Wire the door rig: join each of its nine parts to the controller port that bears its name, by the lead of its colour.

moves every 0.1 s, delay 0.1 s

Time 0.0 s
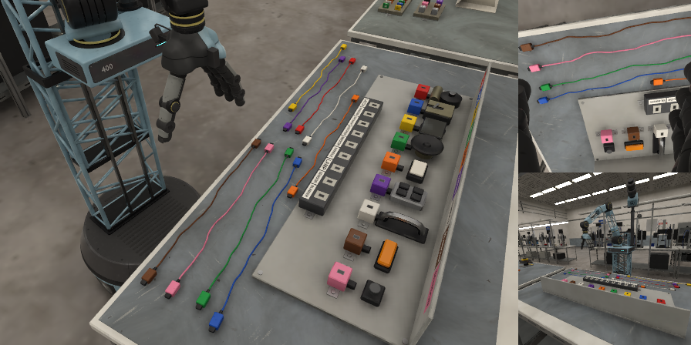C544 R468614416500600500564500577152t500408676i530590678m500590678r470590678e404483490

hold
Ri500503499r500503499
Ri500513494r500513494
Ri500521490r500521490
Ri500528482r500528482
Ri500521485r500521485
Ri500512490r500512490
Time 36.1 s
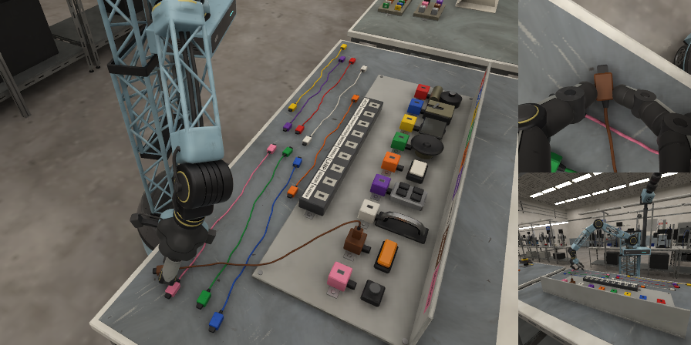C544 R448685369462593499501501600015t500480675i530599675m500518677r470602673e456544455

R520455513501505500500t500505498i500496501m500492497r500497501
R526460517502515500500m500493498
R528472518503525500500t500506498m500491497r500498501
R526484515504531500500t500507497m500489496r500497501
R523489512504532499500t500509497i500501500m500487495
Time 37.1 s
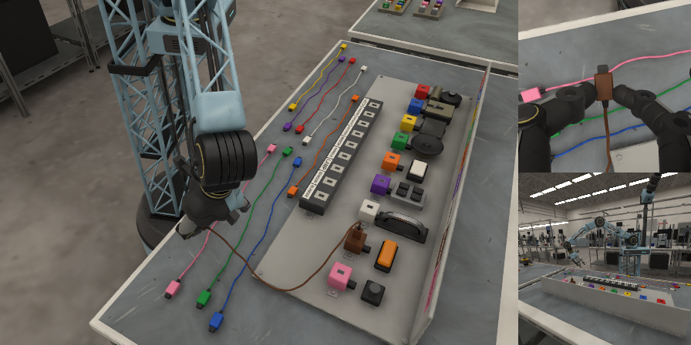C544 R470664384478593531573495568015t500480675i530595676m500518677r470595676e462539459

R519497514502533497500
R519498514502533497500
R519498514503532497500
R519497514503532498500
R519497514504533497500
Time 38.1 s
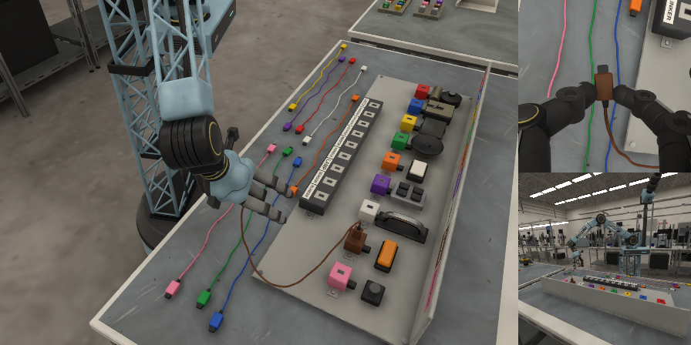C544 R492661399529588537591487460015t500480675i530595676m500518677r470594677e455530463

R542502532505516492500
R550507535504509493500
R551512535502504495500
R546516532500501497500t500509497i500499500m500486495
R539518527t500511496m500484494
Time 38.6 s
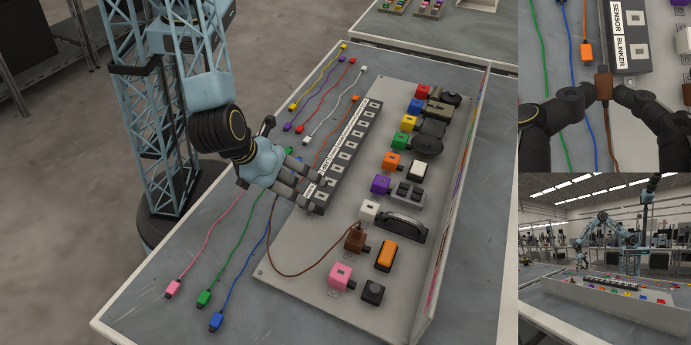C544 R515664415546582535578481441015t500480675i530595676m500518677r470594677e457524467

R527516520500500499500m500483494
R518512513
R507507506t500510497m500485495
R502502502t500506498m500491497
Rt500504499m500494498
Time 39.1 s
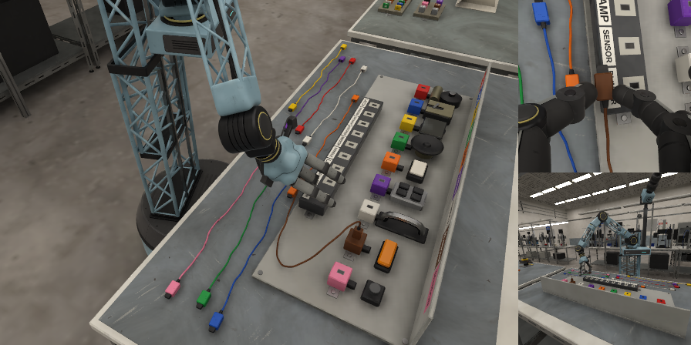C544 R525671422547582534578481441015t500480675i530594676m500518677r470594677e462526467

Ri500501500
R501500500
R503502504499500500500t500505498r500501499
R506504508498500501500
R508507510
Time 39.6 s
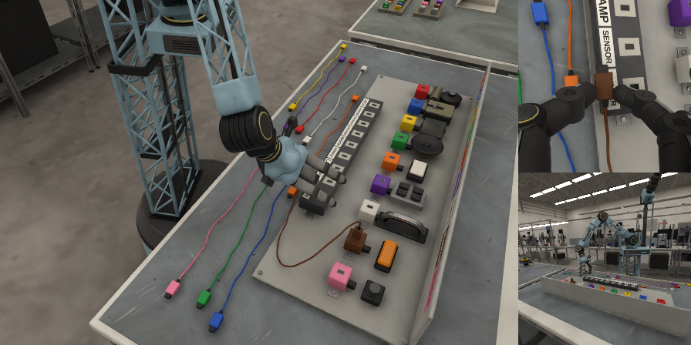C544 R526671423547582534578480441016t500479676i530595676m500519678r470594676e462526467

R508508509499499501500
R505509505
R503506501
R502505500
R501505500500500499500
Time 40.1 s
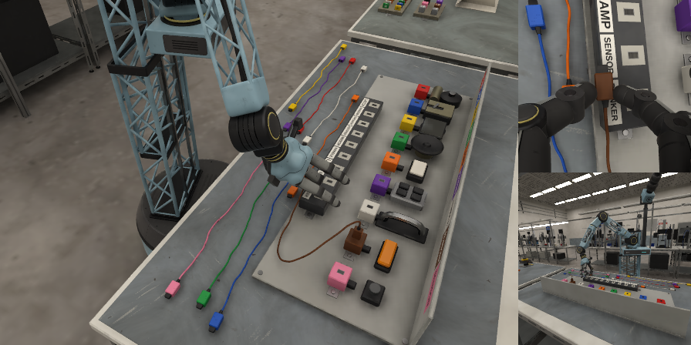C544 R528675426545583533579480442016t500480676i530595676m500519678r470595676e464526467

R500505500506499495500
R499505499512497491500e489529478
R498506497516496489500m500492497
R500507498517496488500t500506498m500489497
R500507499517496487500t500507498m500488496
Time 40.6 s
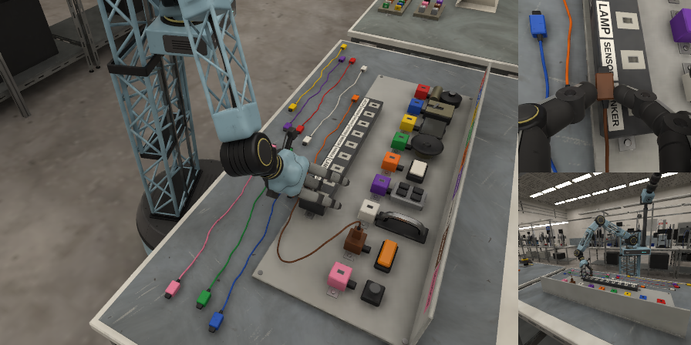C544 R529677426553570548579480442015t500480675i530595676m500519677r470595676e461536460

R500508499517496487500t500508497m500486495
R501509499517496487500t500510497m500484494
R501508500516496488500t500510496m500482493
R501507501510498492500r500499501
R501505501
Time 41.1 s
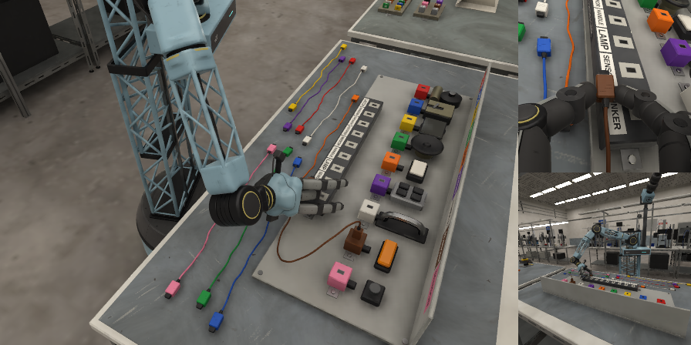C544 R529679425561542568579480442014t500481675i530595676m500519677r470595676e453560448

R501504502501500500500
hold
hold
R500495502t500514494i500502499m500477490r500502499
R499485503499500501500t500525488i500504498m500461478r500505497
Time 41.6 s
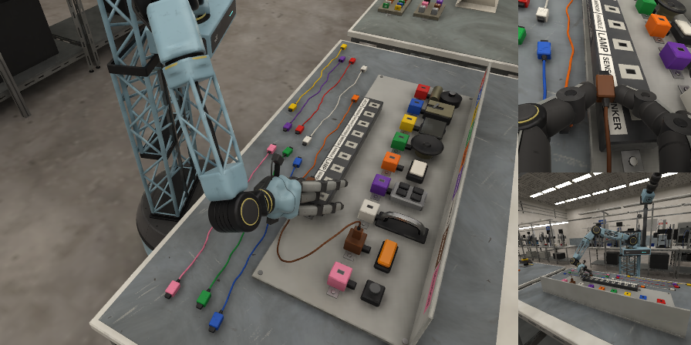C544 R529679425561540568579480441014t500481675i530595676m500518677r470594677e452564447

R500474502493499503500t500531484i500503499m500454472r500504498
R502470500486498506500t500527487i500499500m500459477r500500499
R504474499479498510500t500523489i500497501m500464481r500497502e509441527
R504482499476499512500t500528485m500457474
R503485500474500512500t500532483i500499501m500452470r500498501
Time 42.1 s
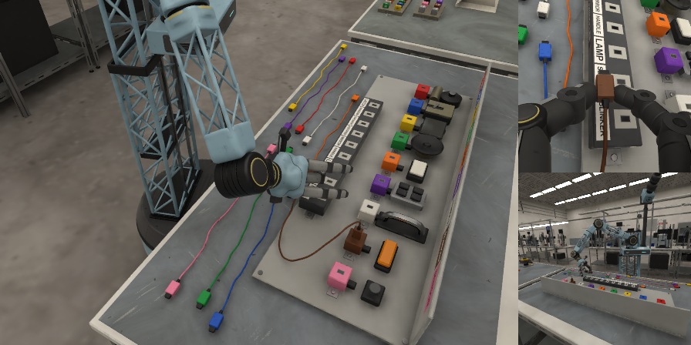C544 R530668425555560558582476448013t500481675i530595676m500518677r470596676e454545454

R504486501473500513500t500535480m500448465
R506486501473500515500
R506487500473500516500
R506488500474501516500
R506490500476502515500
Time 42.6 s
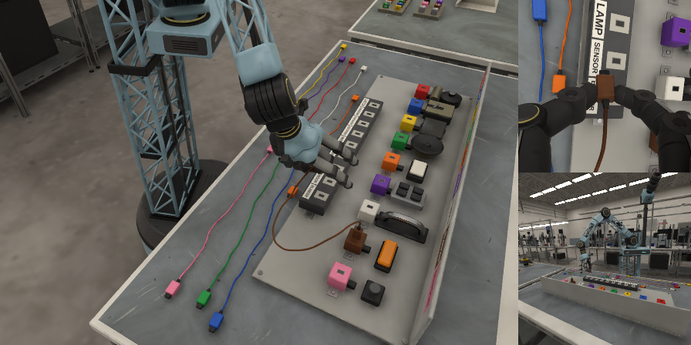C544 R531663425539588527587474458012t500482674i530595676m500518677r470594676e465517475

R506492500479502514500e531475541
R507495499482502513500e527483532
R506497498484502512500e528489528
R506498498485502511500e532493529
R506500500486503510500e535497529
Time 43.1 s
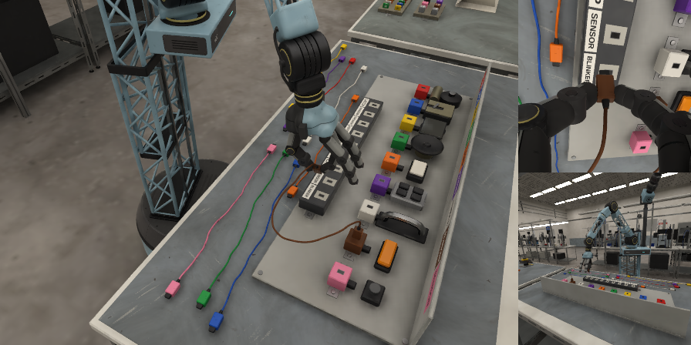C544 R534659423516598490591481463012t500482674i530595676m500518677r470594676e480505494

R505500499487503510500e536500528
R504502498488503509500e538503527
R505503498489502509500e540506527
R505504498489502509500e543509528
R506509497489503509500e548516528
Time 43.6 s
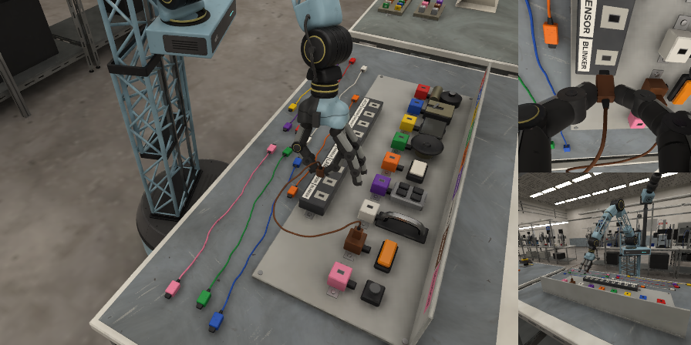C544 R536659422501595469592487463012t500482674i530595676m500518677r470594676e496505507

R507515495489503510500e553524527
R507518495491503508500e545526520
R504518497
R499514498
R498507499499500501500t500532482i500499500m500451468
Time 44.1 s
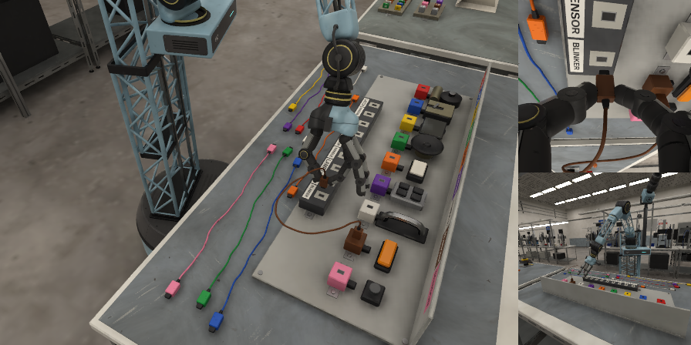C544 R539666420490590458591492460012t500482674i530595676m500518677r470594676e516514517

R500502500t500527486i500495502m500457475r500496502
Rt500523490i500493503m500464481r500492503
Rt500517493i500493503m500471486
Rt500515494i500498501m500474488r500498501
R500501500i500502499r500503499
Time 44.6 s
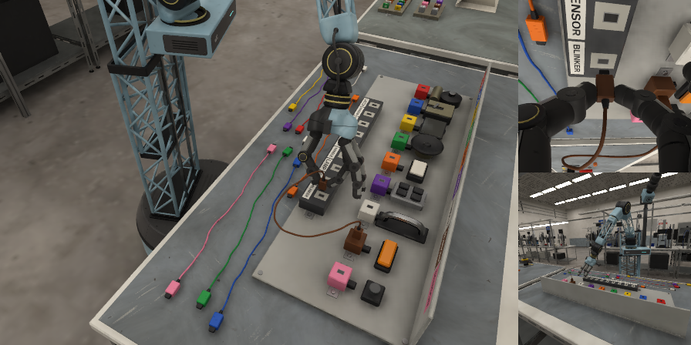C544 R538667420489589457591492460013t500481675i530588679m500518677r470587679e518516517

R500503500499500501500i500505498r500505498
R500506500497501502500
R501508501496501502500i500504498r500504499
R501507502496501502500t500518492m500473487
R500504500497500502500t500519492m500471486
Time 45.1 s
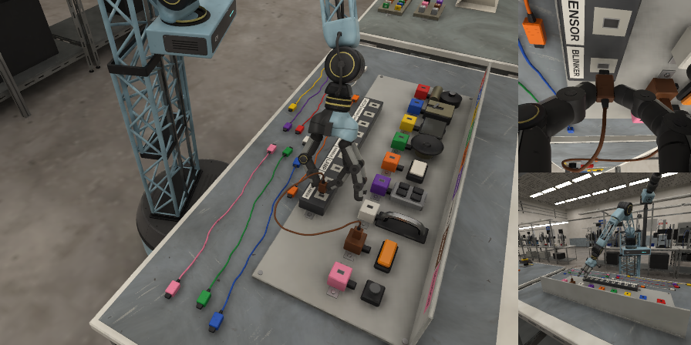C544 R539670420487588454591493460013t500481675i530593677m500518677r470592677e523519520

R500503500t500516493m500475488
R500503500499500501500
R500504500
R500504500
R500504500
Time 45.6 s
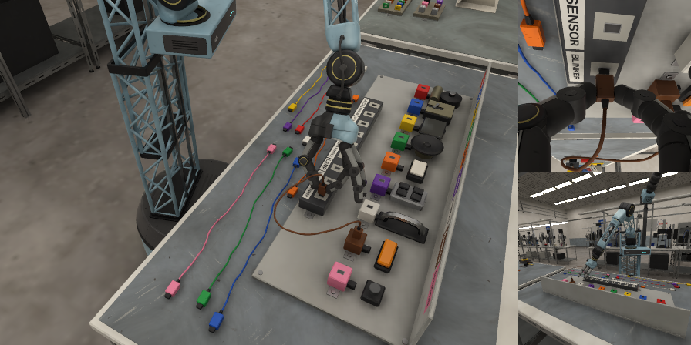C544 R539672420485586452591493460014t500481675i530594676m500518677r470594677e527522523

R499504500
R499505500t500520491m500469485r500500499
Rt500523489m500464481
R500503500t500527487m500459476
Rt500530484m500454471
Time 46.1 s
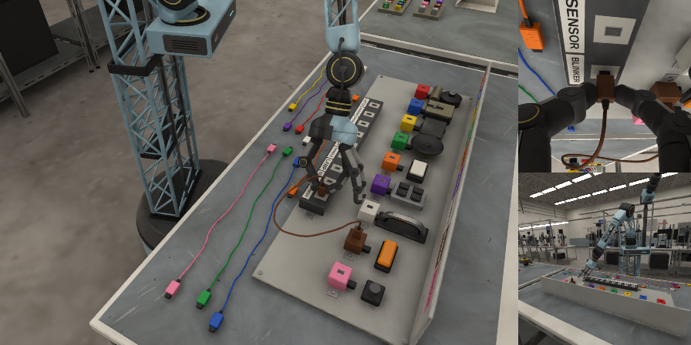C544 R539673420485586451591493460013t500482674i530594676m500518677r470594676e528523523

Rt500533482m500450467
Rt500534480m500448464
Rt500534481
R500506499
R500508499
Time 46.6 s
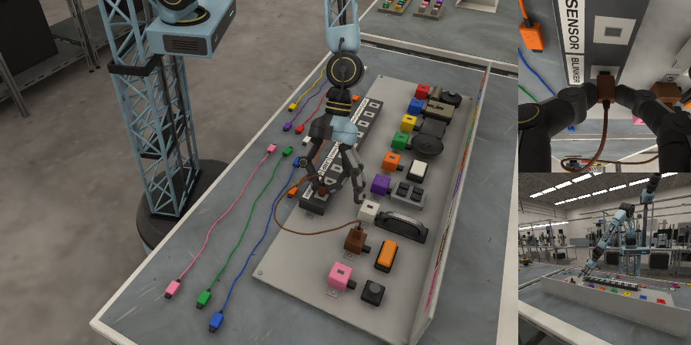C544 R539673420485586451591493460012t500483674i530594676m500518677r470594676e528523523

R500510499
R500510499
R500511499
R500508499
hold
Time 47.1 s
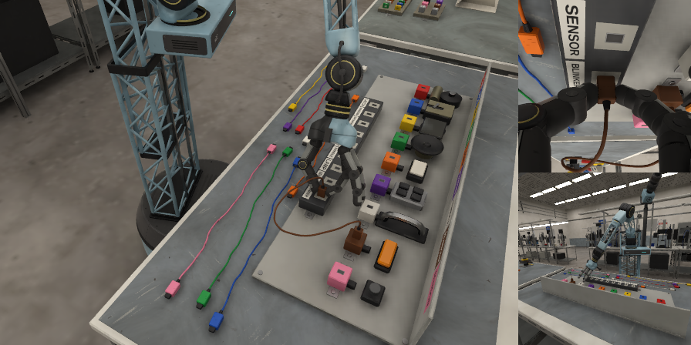C544 R538675420485586451591493460012t500483673i530594676m500518677r470594676e529525523

hold
R501505499
R501503499
R501502499
hold
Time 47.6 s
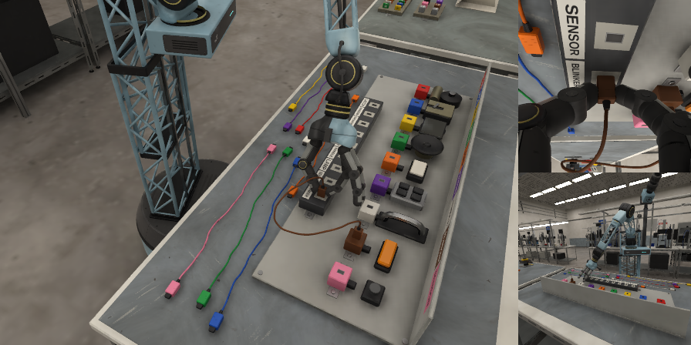C544 R538675420485586451591493460012t500483673i530594676m500518677r470594676e529525523

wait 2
Rt500521489i500496502m500460477r500496502
Rt500481500i500493501m500511500r500492502
Rt500480498m500512499
Rt500481498i500495501m500511499r500493501
R499501500t500487500i500493501m500509501r500493501
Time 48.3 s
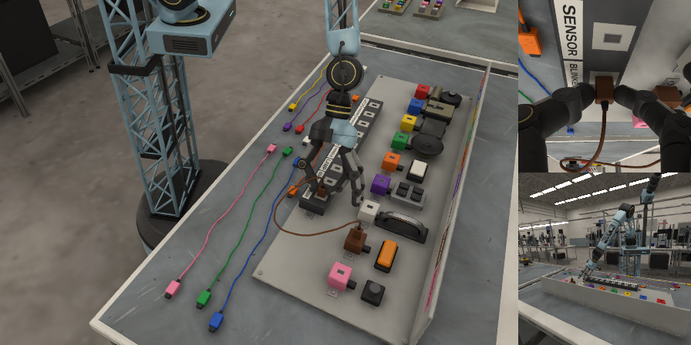C544 R539675420485586452591493460025t500474673i530588678m500522676r470587678e529525523

Rt500498502i500492501m500500501r500493501
Rt500503503m500497502r500493500
Rt500505503i500493500r500493500
Ri500493500m500497501r500493500
Ri500492500r500492500
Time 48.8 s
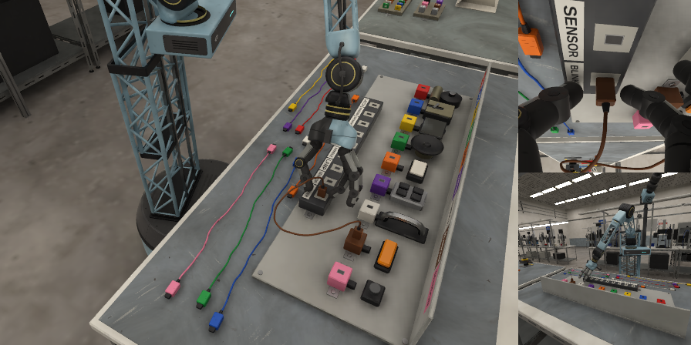C544 R539675420485586452591493460038t500465675i530578679m500527678r470577679e529525522

Ri500492499r500492499
Rt500502500i500493499m500499500
R501498501
R502491503t500503500r500499500
R503481506t500501500
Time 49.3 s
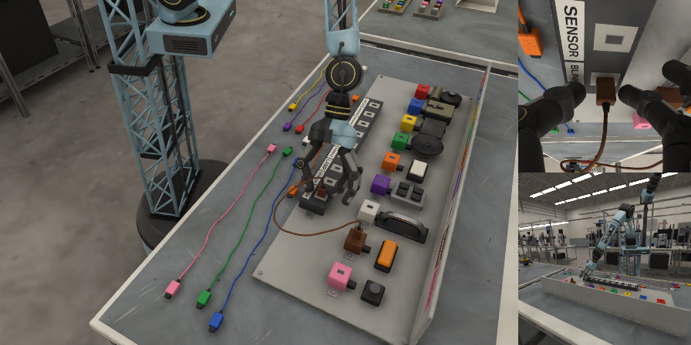C544 R539675420485586452591493460034t500468676i530567678m500525678r470567678e529525523

R506466511t500499500
R508454516501500499500
R509447518505500498500e464459512
R506447519509500497500e453458502
R497455524514500496500e446459496
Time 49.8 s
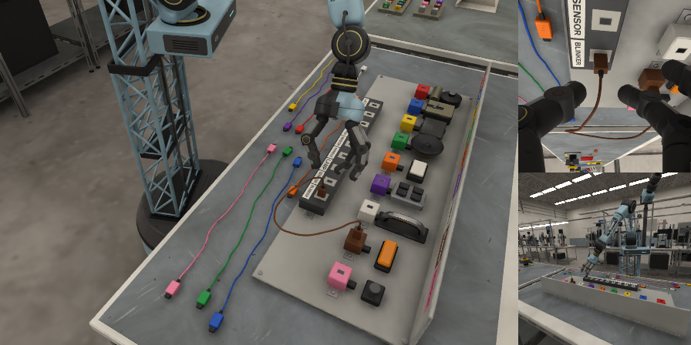C544 R542657426486587453591493460033t500468676i530566678m500525678r470567678e519511529

R485464533519500494500e445463495
R472481540522499493500e452471495
R464498542523499492500e463481494
R459513541523499492500e475490491
R458519539523499492500e486497487
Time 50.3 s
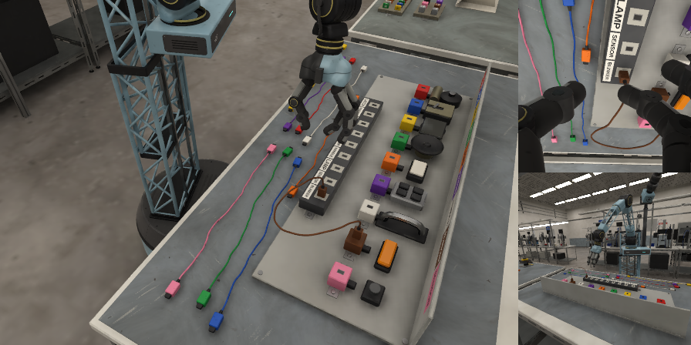C544 R533643444496598482591496460034t500468676i530566678m500525678r470567678e495494529

R460524535522499493500e496505482
R465527530521499493500e497510473
R469533527520499493500e495514462
R470539525519499493500
R472544523517499494500
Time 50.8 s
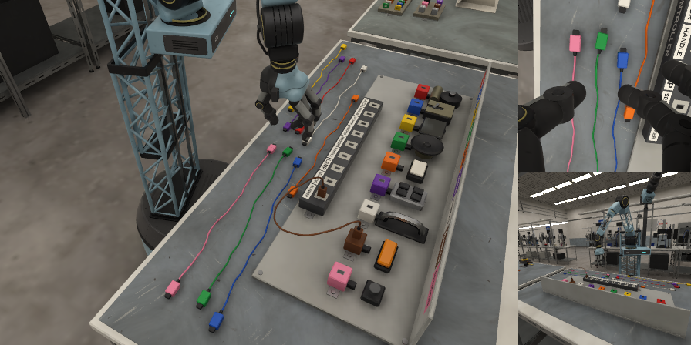C544 R516653460508599514592498461034t500468676i530566678m500525678r470567678e491496518

R478544519512500496500
R484539515507500498500
R490528510
R494517505
R497507502
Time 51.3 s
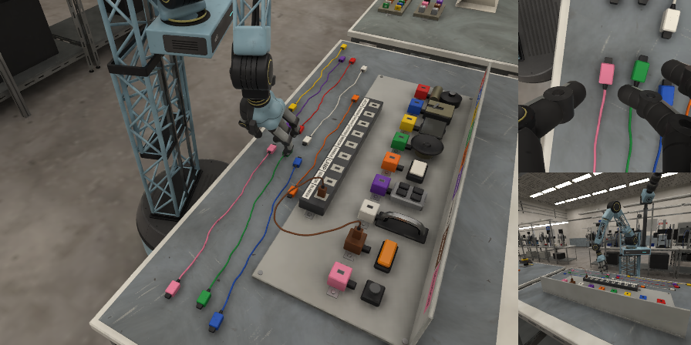C544 R505675471514593535592500462034t500468676i530566678m500525678r470567678e490507499

R499502501
hold
hold
R503504502500502500500t500502500i500545488m500501500r500545488
R506508504500503501500t500501500i500558479m500499500r500558479
